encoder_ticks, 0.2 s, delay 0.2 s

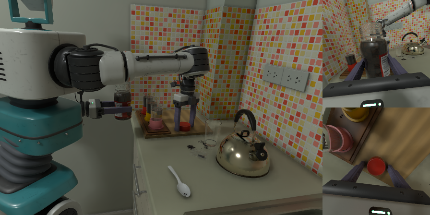R joints 96 40 -113 70 -79 74 -40, 564 -309 30, 0 0 -100, 93 -38 0, 88. L joints 24 31 -77 125 130 41 77, 405 -86 130, 74 -67 0, -67 -74 0, 76. Torso joints 387. Base. Camera -332 -654 437, 84 45 -32, 48 -87 5
3136,2500,766,2843,1147,2890,1592,88,2319,2397,1168,3474,3532,2515,2919,76,387,0,0,2048

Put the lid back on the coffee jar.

3136,2500,767,2843,1147,2891,1593,31,2319,2397,1168,3475,3533,2516,2918,66,387,0,0,2048
